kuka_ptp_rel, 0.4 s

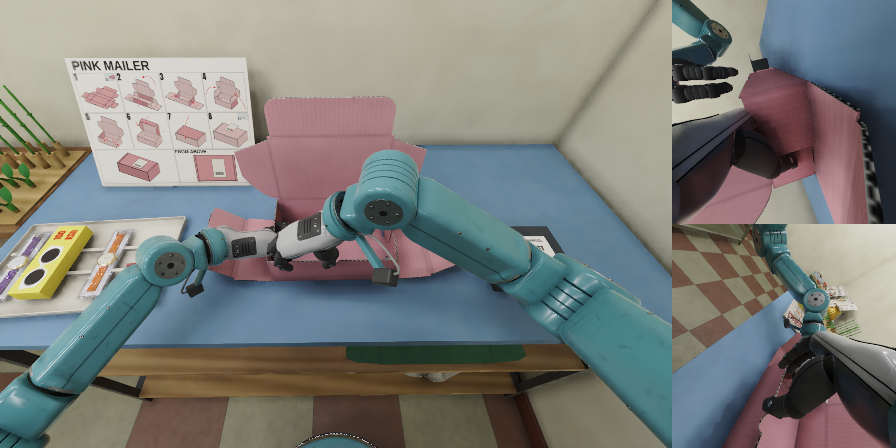R joints 63 16 -59 113 56 -80 -15, 435 49 100, 20 0 -98, 1 100 1, 51, tips 15 15 124, 21 79 126, 4 82 125. L joints 24 34 -25 111 63 -39 -94, 556 129 44, 85 -16 -51, 13 99 -8, 0, tips 16 -40 124, 22 -51 125, 6 -52 125. Torso joints 214. Base. Head 0 50. Camera 185 1 503, 64 0 -76, 0 -100 0

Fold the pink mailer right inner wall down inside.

R: PTP_REL {A1 -3.49, A2 14.16, A3 7.08, A4 7.61, A5 0.38, A6 5.73, A7 -4.72}
R: GRIP(56.9)
R: SET_middle({middle_x 0.0, middle_y -2.9, middle_z 0.8})
L: PTP_REL {A1 -0.05, A2 0.08, A3 0.04, A4 0.01, A5 0.17, A6 0.06, A7 -0.10}
